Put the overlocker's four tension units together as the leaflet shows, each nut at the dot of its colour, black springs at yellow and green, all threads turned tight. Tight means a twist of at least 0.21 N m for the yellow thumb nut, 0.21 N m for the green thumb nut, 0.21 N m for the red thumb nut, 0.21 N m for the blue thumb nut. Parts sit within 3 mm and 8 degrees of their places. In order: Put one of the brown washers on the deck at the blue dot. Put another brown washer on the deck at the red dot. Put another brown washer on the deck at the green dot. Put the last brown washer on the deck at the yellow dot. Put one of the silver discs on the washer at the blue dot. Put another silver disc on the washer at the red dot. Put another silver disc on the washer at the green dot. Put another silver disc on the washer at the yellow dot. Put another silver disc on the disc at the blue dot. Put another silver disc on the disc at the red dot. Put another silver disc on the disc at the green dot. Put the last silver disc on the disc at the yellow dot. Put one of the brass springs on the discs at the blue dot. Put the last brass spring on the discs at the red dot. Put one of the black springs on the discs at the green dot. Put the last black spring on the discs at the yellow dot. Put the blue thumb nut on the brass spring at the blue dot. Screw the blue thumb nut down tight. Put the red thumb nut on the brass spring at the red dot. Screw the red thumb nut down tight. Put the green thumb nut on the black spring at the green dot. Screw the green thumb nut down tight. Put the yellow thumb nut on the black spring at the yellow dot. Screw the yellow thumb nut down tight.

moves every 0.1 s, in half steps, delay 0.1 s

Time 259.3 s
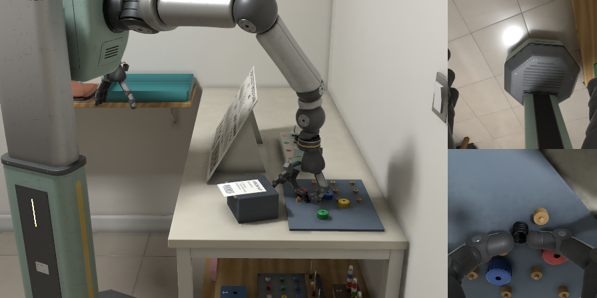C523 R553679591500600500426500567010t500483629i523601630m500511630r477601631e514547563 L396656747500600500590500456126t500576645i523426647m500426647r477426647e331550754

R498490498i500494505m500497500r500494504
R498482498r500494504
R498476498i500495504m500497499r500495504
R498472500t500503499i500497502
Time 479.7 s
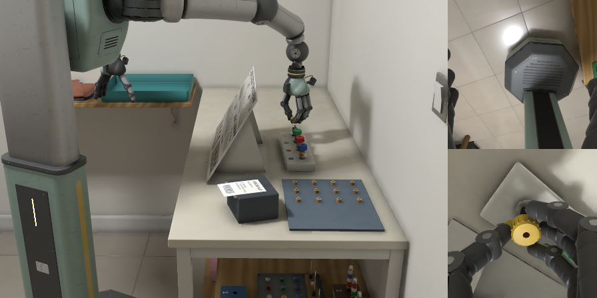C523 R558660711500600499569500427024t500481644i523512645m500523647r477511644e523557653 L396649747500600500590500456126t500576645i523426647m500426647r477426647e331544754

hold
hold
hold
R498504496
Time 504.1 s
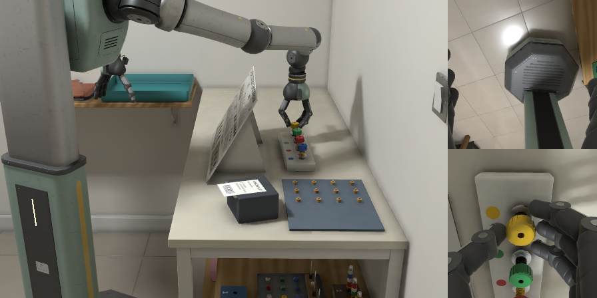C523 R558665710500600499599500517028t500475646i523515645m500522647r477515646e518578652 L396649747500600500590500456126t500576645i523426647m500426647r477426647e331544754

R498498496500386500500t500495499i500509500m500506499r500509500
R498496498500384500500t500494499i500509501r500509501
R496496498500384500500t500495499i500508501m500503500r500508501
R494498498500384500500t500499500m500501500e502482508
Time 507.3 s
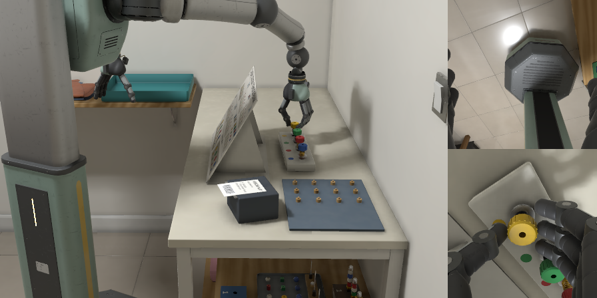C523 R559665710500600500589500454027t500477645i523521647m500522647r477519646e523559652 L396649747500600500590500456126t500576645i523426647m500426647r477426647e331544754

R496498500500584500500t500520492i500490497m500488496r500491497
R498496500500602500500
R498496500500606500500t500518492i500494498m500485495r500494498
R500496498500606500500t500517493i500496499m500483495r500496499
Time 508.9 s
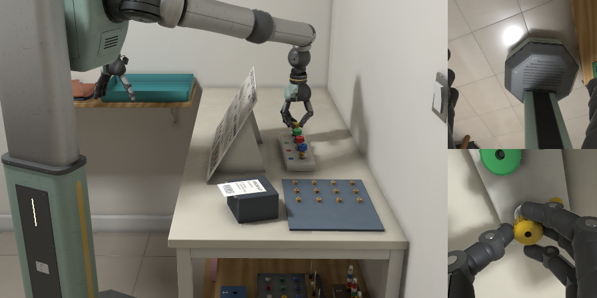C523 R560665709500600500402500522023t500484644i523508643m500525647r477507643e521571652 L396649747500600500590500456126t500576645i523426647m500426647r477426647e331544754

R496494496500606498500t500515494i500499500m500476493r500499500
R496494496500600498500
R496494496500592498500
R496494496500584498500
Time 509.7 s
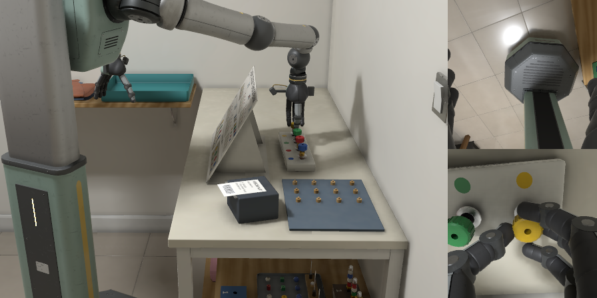C523 R559665708500600500506500600023t500484644i523504643m500525648r477506643e520575649 L396649747500600500590500456126t500576645i523426647m500426647r477426647e331544754

R492494500500562498500
R494496500500558498500i500504501
R494496500500556500500
R496496502500552500500
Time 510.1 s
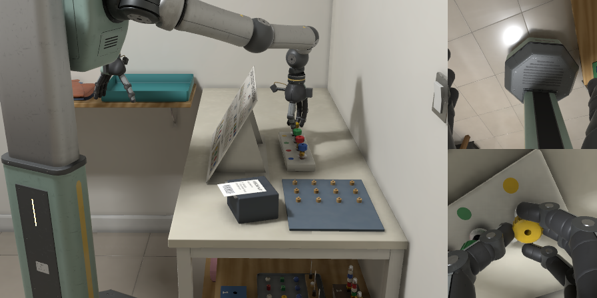C523 R558665708500600500548500588023t500484645i523505642m500525648r477505643e520577648 L396649747500600500590500456126t500576645i523426647m500426647r477426647e331544754

R496496502500550500500
R494496504502544500500
R494496504502536500500
R496496502500522498500
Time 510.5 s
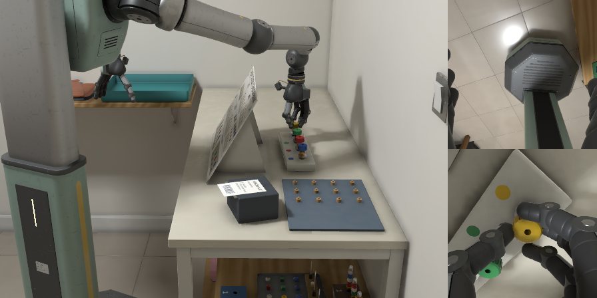C523 R557665708500600500572500570023t500484645i523505642m500525648r477505643e519578649 L396649747500600500590500456126t500576645i523426647m500426647r477426647e331544754

hold
hold
R500496502t500512495i500499500m500481494
Rt500504499i500499500m500493499
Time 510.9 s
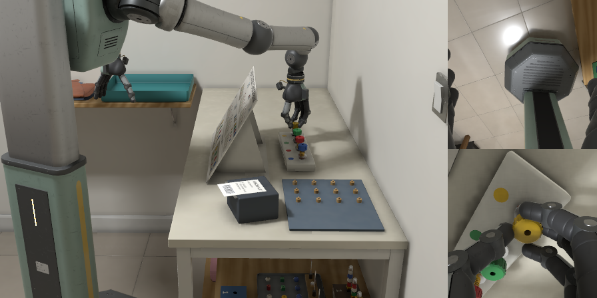C523 R557665709500600499578500563023t500484645i523506643m500525648r477505643e519578649 L396649747500600500590500456126t500576645i523426647m500426647r477426647e331544754

R502496504500500500500t500500499i500501500m500501500
R502496504t500500499r500501500
R502498504502498500500t500501499i500503500m500502500r500502500
R500498504t500501499m500502500
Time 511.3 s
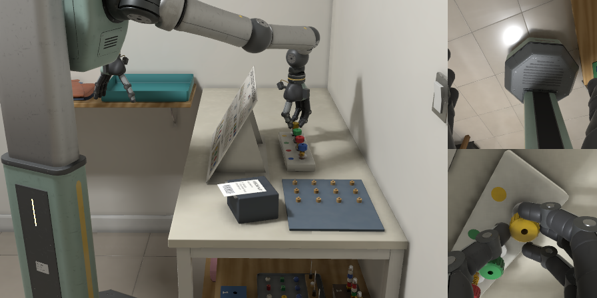C523 R558665709500600499578501562027t500480645i523505642m500525648r477505643e519577650 L396649747500600500590500456126t500576645i523426647m500426647r477426647e331544754

Rt500500499i500505501m500504500r500504500
Rt500497499i500513502m500506499r500511502
Rt500493499i500516503m500507499r500517503
Rt500492499i500515503m500504499r500516503
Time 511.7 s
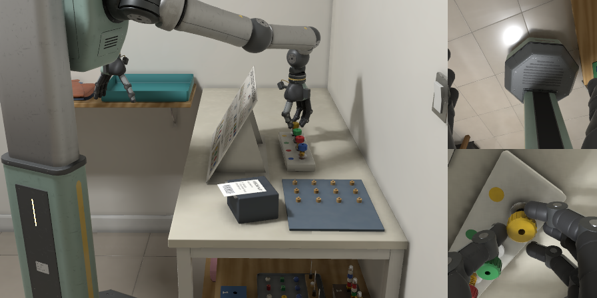C523 R558665709500600500578500563034t500477645i523511643m500528648r477510643e519577650 L396649747500600500590500456126t500576645i523426647m500426647r477426647e331544754

Rt500492499i500510502m500501499r500511502
R496496498t500497500m500498499r500506501
R496496496500498500500t500501501m500496500r500502501
R496498496500496500500m500496500
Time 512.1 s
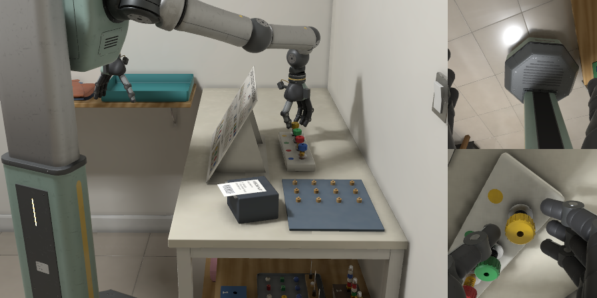C523 R558665710500600500577500563044t500469644i523526646m500531647r477526646e519577651 L396649747500600500590500456126t500576645i523426647m500426647r477426647e331544754

R496498498500484500500m500496500
R498498500500464500500
R498496500500440500500t500501500
R496496498500416500500
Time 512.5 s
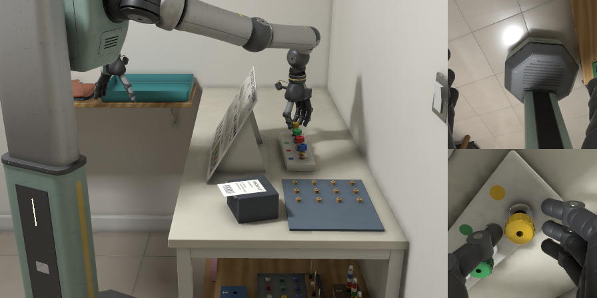C523 R559665710500600500568500573038t500471645i523526646m500527647r477526647e519576651 L396649747500600500590500456126t500576645i523426647m500426647r477426647e331544754

R496498498500400500500
R496498498500396500500
R496496498500394500500t500501500r500499500
R496496496500394498500t500505499i500499500m500498500r500497500
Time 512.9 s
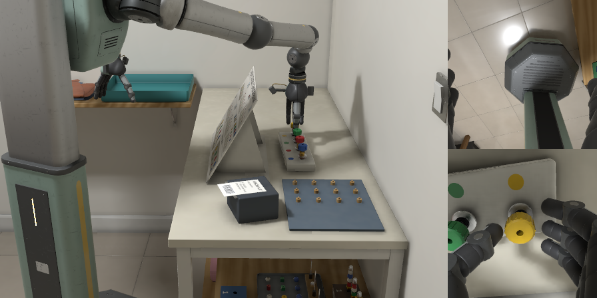C523 R559665710500600500496500600037t500472645i523526646m500527647r477526647e519575652 L396649747500600500590500456126t500576645i523426647m500426647r477426647e331544754

R496498496500394498500t500502500r500499500
R496498496500394500500t500502499m500499500r500499500
R496496498500418500500t500505499i500497500m500497500r500497500e502482512
R496496498500456500500t500503500r500496500
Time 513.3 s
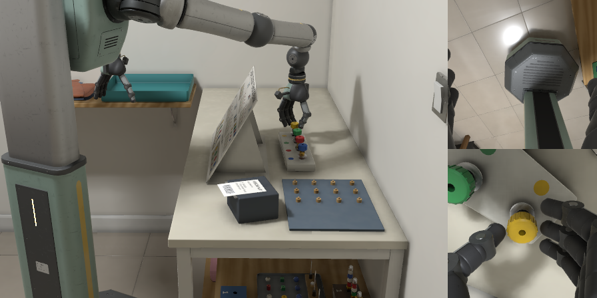C523 R559665710500600500428500569033t500474645i523526646m500525647r477524647e520573651 L396649747500600500590500456126t500576645i523426647m500426647r477426647e331544754

Rt500504500i500496500m500495500r500495500
Rt500499500i500496500m500495500r500495500
R496498498500500500500t500499500i500496500m500495500
Ri500496500m500499500
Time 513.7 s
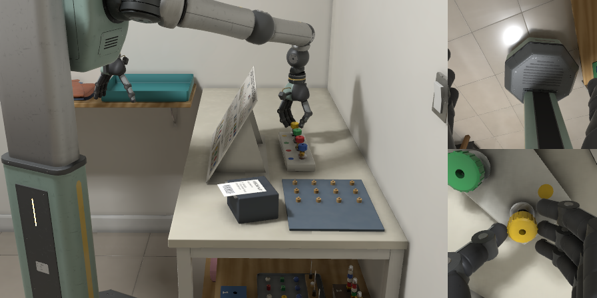C523 R559665710500600500420500560028t500476645i523521646m500521647r477519647e521571651 L396649747500600500590500456126t500576645i523426647m500426647r477426647e331544754

Rt500503499i500501500m500499499
R498498496500502500500t500507498i500499499m500498499r500498499
R498498496500506500500t500510497i500498499m500495498r500496498
R498496496500526500500m500494498
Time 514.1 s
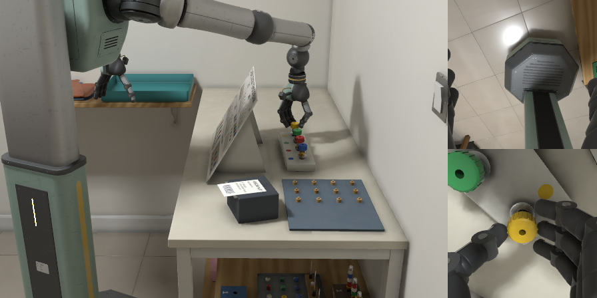C523 R559665710500600500421500561026t500478644i523520646m500522647r477517646e521571651 L396649747500600500590500456126t500576645i523426647m500426647r477426647e331544754

R498496496500558500500t500508498m500493498r500497499
R496496496500576500500i500498500m500491498
R496496496500578498500
R494498494500574498500t500508498i500498500m500490498r500498500
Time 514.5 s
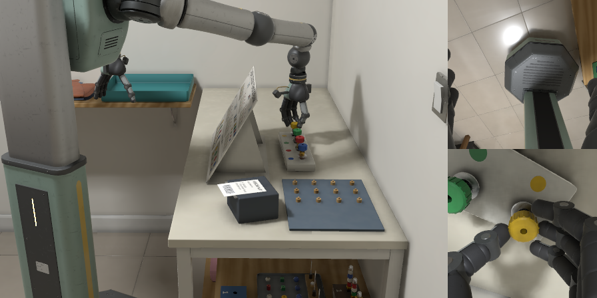C523 R559665710500600500453500588024t500480644i523517645m500522647r477514645e520572651 L396649747500600500590500456126t500576645i523426647m500426647r477426647e331544754

R492498494500570500500t500510497i500497499m500489497r500497499
R490496494500564500500t500512496i500497499m500488496r500496499
R494496496500560500500t500514495i500496499m500486496r500496499
R494498496500558500500t500515494i500496499m500484495r500496499
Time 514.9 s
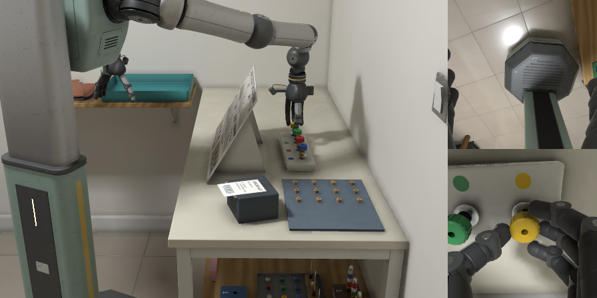C523 R559665709500600499502501600024t500481644i523514645m500523647r477511644e520574650 L396649747500600500590500456126t500576645i523426647m500426647r477426647e331544754

R492498498500556500500t500515494m500483495r500497499
R490496500502554500500t500517494i500495499m500480494r500496499
R490496500500550500500t500517493m500479493
R492496498500546500500m500478493
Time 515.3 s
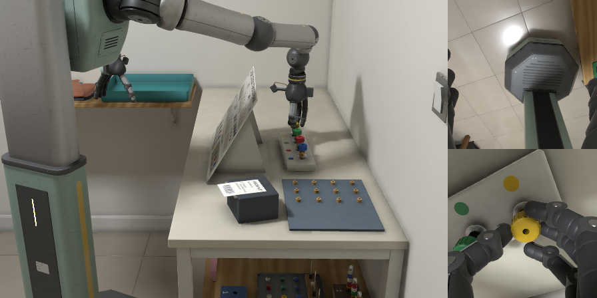C523 R558665709500600500541500591023t500483644i523510644m500524647r477507643e520575649 L396649747500600500590500456126t500576645i523426647m500426647r477426647e331544754

R494498500500540500500i500499499m500477492
R494498500500528500500i500498499r500499500
R494496500500514500500
hold
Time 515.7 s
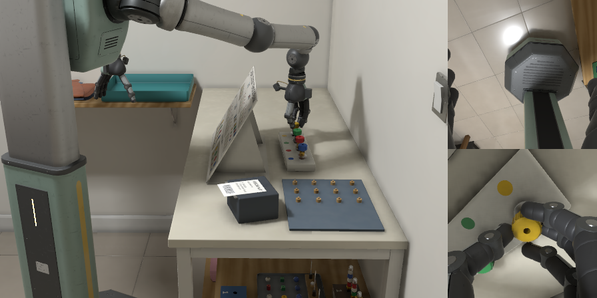C523 R558665708500600500562500579023t500483644i523508643m500524648r477505643e520576649 L396649747500600500590501456126t500576645i523426647m500426647r477426647e331544754

hold
R494496502t500512496m500482495
R496496504500500500500t500504499i500499500m500494499
R498496506500498500500t500499500i500501500m500501500
R498498508r500501500
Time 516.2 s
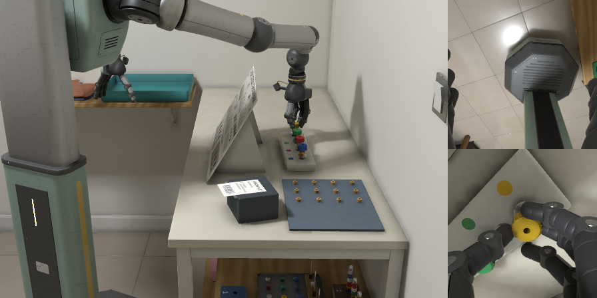C523 R558665708500600499562501578023t500483644i523508643m500524648r477505643e520576649 L396649747500600500590500456126t500576645i523426647m500426647r477426647e331544754

Rt500500499i500502500m500501500r500502500
R498496506t500501499i500503500m500502500
R498496504502498498500t500500499i500504500m500504500r500504500
Rt500496500i500511502m500506500r500511502
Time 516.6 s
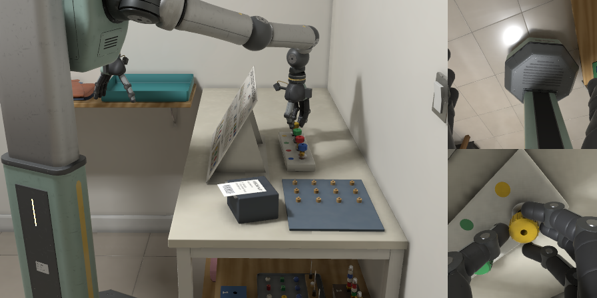C523 R558665709500600499562501579029t500479645i523509643m500525648r477506643e519575651 L396649747500600500590500456126t500576645i523426647m500426647r477426647e331544754

Rt500492500i500515503m500506499r500518503
Rt500491500i500514503m500503499r500517503
R498498498500500500500t500492500m500500499r500512502
Rt500498500i500505501m500498499
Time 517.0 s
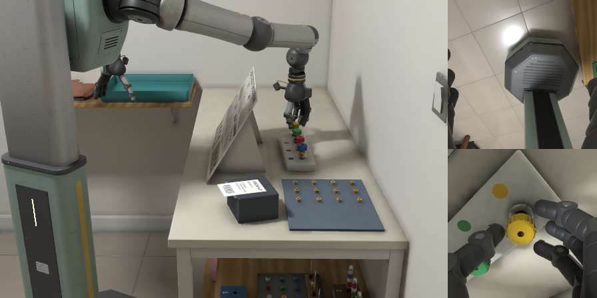C523 R558665710500600500561500579041t500472645i523522645m500531647r477521645e519576651 L396649747500600500590500456126t500576645i523426647m500426647r477426647e331544754

R498494496500498500500t500497501i500506501m500501500r500506501
R496492498500494500500t500496500i500507500m500504500r500507500
R496490498502482500500t500497500i500506500m500503500
R496488498504468500500r500504500
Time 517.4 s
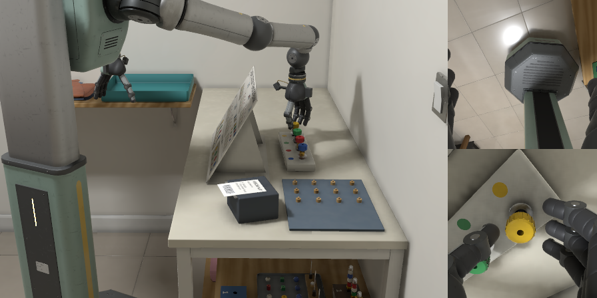C523 R559665710500600500561500580044t500468645i523528647m500530647r477527647e519575651 L396649747500600500590500456126t500576645i523426647m500426647r477426647e331544754

R496482496506450498500
R498478494508438498500t500498500i500502500m500501500r500502500
R503472486512450498500t500495500i500505500m500505500r500505500
R507466474514464497500t500495500i500505500r500506500e527480435
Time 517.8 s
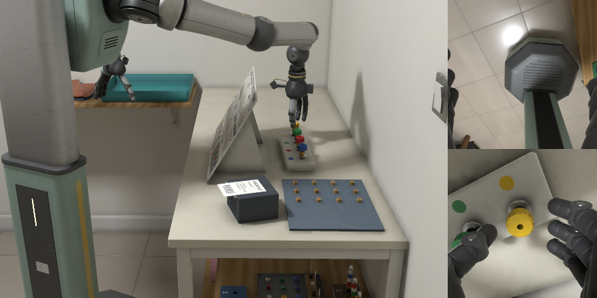C523 R558662710501600503535497594049t500466645i523532646m500533647r477532647e522575645 L396649747500600500590500456126t500576645i523426647m500426647r477426647e331544754

R520472445514454493500e532470411
R533484421514438491500e528472401
R536494410510426490500r500501500e518476407
R532496411505418488500i500501500
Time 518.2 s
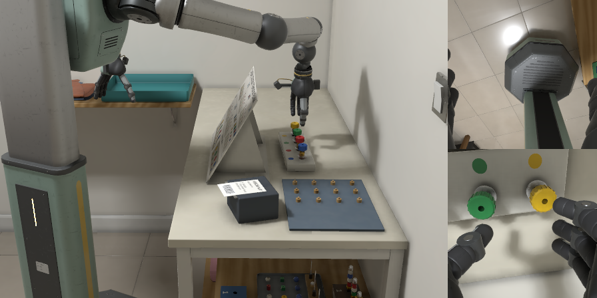C523 R563656700501599514492486599058t500461645i523537646m500537647r477538647e528570626 L396649747500600500590500456126t500576645i523426647m500426647r477426647e331544754

R522496413503416488500
R513494415501418486500
R502492412499416484500
R494492410499414484500
